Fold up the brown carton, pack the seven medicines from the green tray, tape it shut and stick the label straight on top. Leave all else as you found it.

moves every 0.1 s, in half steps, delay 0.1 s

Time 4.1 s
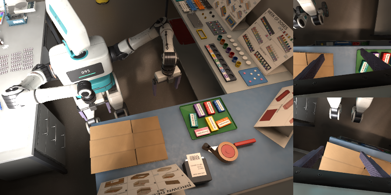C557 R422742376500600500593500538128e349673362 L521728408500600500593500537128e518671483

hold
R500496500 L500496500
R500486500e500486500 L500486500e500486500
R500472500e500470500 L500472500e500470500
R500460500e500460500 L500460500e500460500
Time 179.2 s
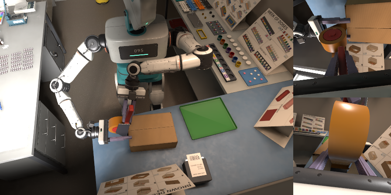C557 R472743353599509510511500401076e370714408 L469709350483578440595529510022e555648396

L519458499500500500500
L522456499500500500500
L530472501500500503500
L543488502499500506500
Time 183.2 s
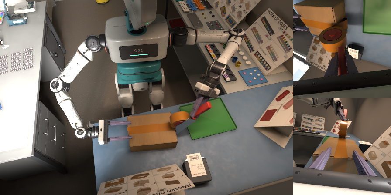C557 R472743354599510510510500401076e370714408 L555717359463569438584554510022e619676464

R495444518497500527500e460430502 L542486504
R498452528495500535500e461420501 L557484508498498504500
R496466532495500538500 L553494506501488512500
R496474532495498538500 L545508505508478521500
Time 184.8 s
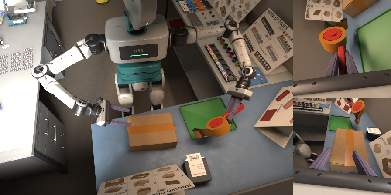C557 R471729365582557509511500401076e359687408 L605732364462558428473568568022e617678485

L569526508518458546500e501508494
L568526506518458546500
L569528508517458544500
L569526508518458543500
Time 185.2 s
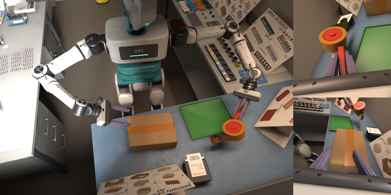C557 R471729365582557509511500401076e359687408 L621738365466556424432541561022e617679483

L565524508517462542500
L556520507515464538500
L548518505510470532500
L538514505507476524500
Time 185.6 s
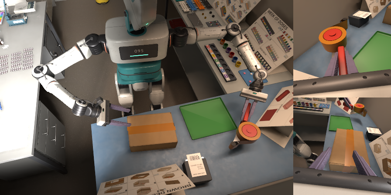C557 R471729365582557509511500401076e359687408 L634744366471558423409509541022e618679479

L522506504503486515500
L507498500
L500496500
hold
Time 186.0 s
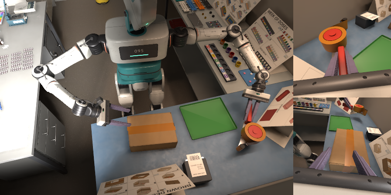C557 R471729365582557509511500401076e359687408 L639746367473558423406499533022e618679477

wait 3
L498496501
hold
hold
B500500499
B501500489
B504500472
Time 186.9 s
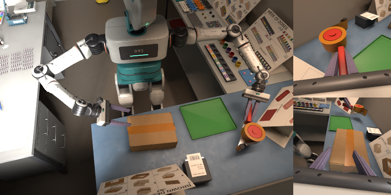C557 R470729365582557509511500401076e359687408 L638746367472558423406499533022e618679477

R497500500 L496496498 B506500455
L497496495497500500500 B507500446
R496500501 B507499446
L498496501 B506499455
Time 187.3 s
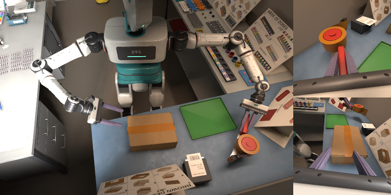C557 R458729365582557499499500400076e352687421 L625746346464558427410499544022e618679458

B503500472
R503500500 L502496503496500501500
R506498501 L507496507
L505496504
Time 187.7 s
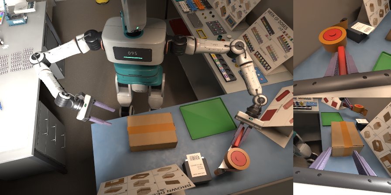C557 R448729365582557491489500401076e348687432 L612746331457557430415500553022e616679443

hold
hold
hold
L501524502
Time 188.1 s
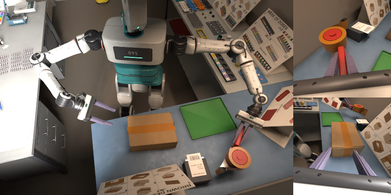C557 R448729365582557492490500401076e348687431 L613746332457557430415500552022e616679444

L501554502
L501576502
L501580502
L501572502
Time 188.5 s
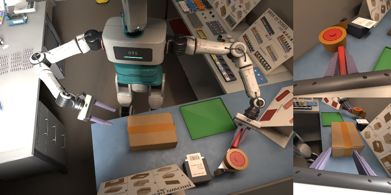C557 R448729365582557492490500401076e348687431 L613756332457557430415500552022e615680439

L500554500
L500526500
L500504500
hold
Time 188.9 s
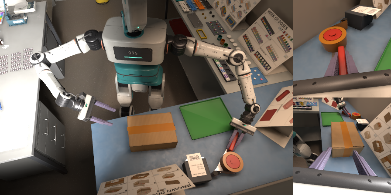C557 R448729365582557492490500401076e348687431 L613769332457557430415500552022e614683431

hold
L500500500500500500528
hold
hold
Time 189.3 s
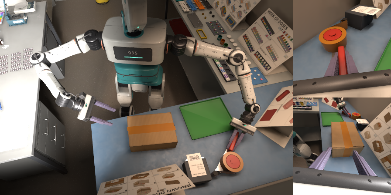C557 R448729366582557492490500401076e348687431 L613769333457557430415500552022e614683431

hold
hold
hold
L498500501502500499500
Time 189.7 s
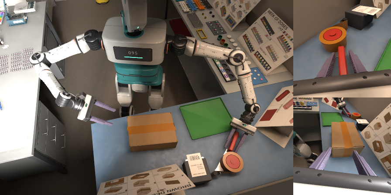C557 R448729366582557492490500401076e348687431 L613769333457557430415500552050e614683431

L500502503514500492500
L501502504527500486500
L503502508533500481500
L506504508534500479500
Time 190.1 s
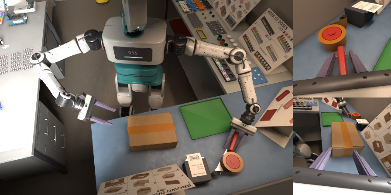C557 R448729366582557492490500401076e348687431 L613769333460566436415499552050e614681432

L507506510537500476500
L506506513546500472500
L512506514554500469500
L515508514555500466500e473488421
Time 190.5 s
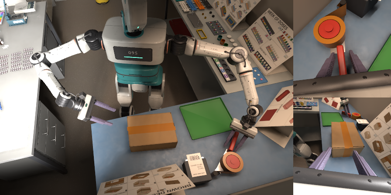C557 R448729366582557492490500401076e348687431 L614770335474587458415500552050e613679429

L513508515550500470500e467492418
L510506515542498476500
L505504511531498481500
L502502506516500488500
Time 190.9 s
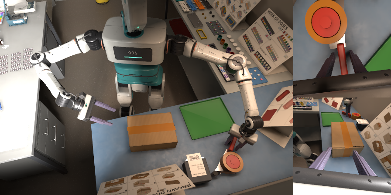C557 R448729365582557492490500401076e348687431 L617771338495600492414500552050e606676412

hold
hold
hold
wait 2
L502502499
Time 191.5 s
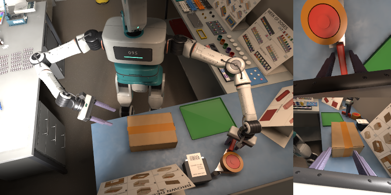C557 R448729366582557492490500401076e348687431 L617771339500600499414500552050e604676408

L502504499
hold
hold
L500500500500500500460
L500500500502500499460
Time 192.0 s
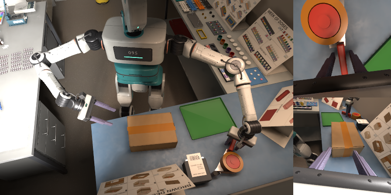C557 R448729366582557492490500401076e348687431 L617771339500600499414500552050e603676407

L500500500502500499460
hold
hold
L500500500498500501464
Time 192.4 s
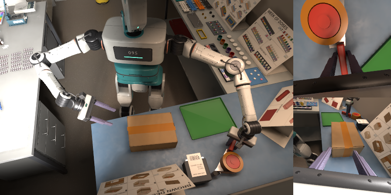C557 R448729366582557492490500401076e348687431 L617771339500600500414500552025e603676407

L500500500
L500500500500500500500
hold
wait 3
L500478500
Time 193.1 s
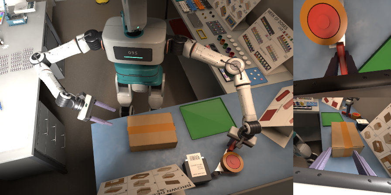C557 R448729366582557492490500401076e348687431 L617771339500600500414500552022e603676407

L500456500
L499434498
L502422499497502502500
L504416499497510502500
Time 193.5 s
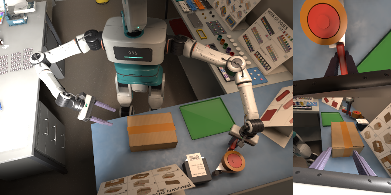C557 R448729365582557492490500401076e348687431 L617764339501600501414500552022e604674409

L511422502498520501500
L523452505498538501500
L536482506498556501500
L540498504498564501500
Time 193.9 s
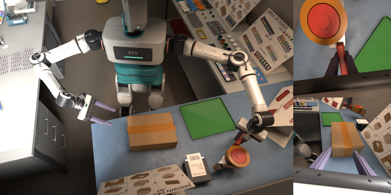C557 R448729366582557492490500401076e348687431 L620749340500600501425499566022e606670412

L536502502497564500500
L528510498497558500500
L522526497497550500500
L514552495497532502500
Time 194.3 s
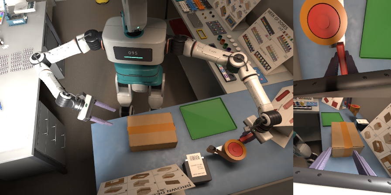C557 R448729366582557492490500401076e348687431 L628750340500600501463499593022e605672410

L506576498497514502500
Re500502500 L502584499e488528479
L500578500
L498546501
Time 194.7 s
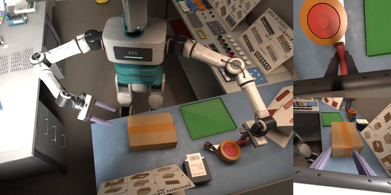C557 R448729365582557492490500401076e348687431 L630766340500600500477500597022e603677407

L498514501
hold
hold
R500500500500500500460 L500502500501502502523
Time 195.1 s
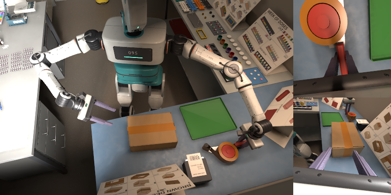C557 R448729366582557492490500401076e348687431 L630771340500600500477500597022e602680405

R500500500500500500460
R500500500500500500460
R500500500500500500460
R500500500500500500460
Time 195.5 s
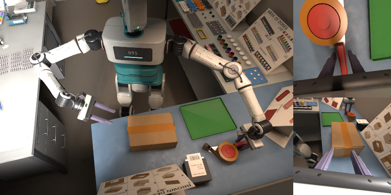C557 R448729366582557492490500401049e348687431 L630772339500600500478500598045e601680404

R500500500500500500464
hold
hold
hold
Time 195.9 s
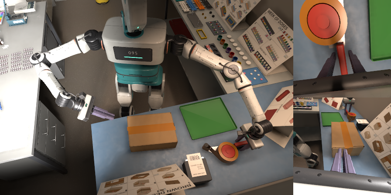C557 R448729366582557492490500401000e348687431 L630772340500600500478500598045e601680404

hold
L501496502
L512472504
L523442505
L529420506
